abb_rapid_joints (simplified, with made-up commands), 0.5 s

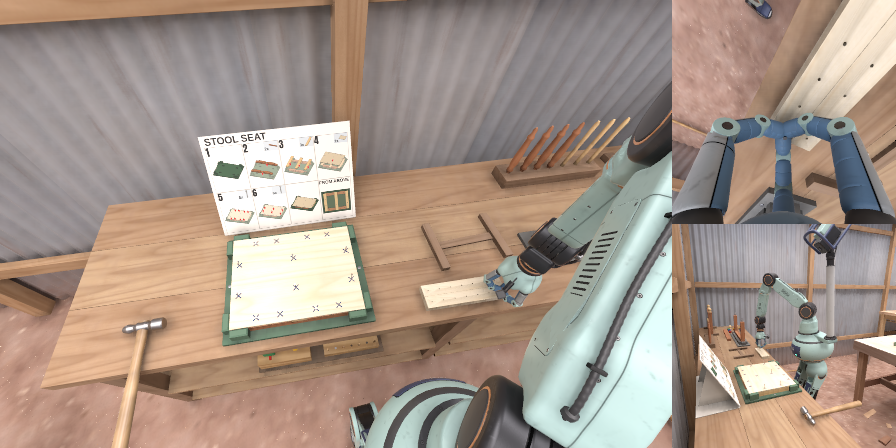R joints 45 44 120 17 13 -61, 276 -293 802, 0 0 -100, 100 -1 0, 0, tips 0 -6 132, 6 2 132, -7 3 132. Torso joints 309. Base. Head -10 54. Camera 41 198 1552, 58 -10 -81, -17 -99 0
MoveAbsJ [44.6,43.6,120.3,17.0,13.0,-60.5], v10, fine, tool0;
g_MoveTo 0.0;
Set_thumb [0.0,-5.8,131.5];
Set_index [6.2,2.3,131.9];
Set_middle [-6.7,2.9,132.0];
Set_torso [308.9];
Set_base [0.0,0.0,0.0];
Set_head [-9.7,54.3];

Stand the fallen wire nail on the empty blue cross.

MoveAbsJ [44.7,42.6,120.6,16.2,13.7,-59.7], v20, fine, tool0;
g_MoveTo 18.3;
Set_thumb [0.0,11.3,116.4];
Set_index [-17.9,-10.6,105.9];
Set_middle [17.5,-10.2,106.8];
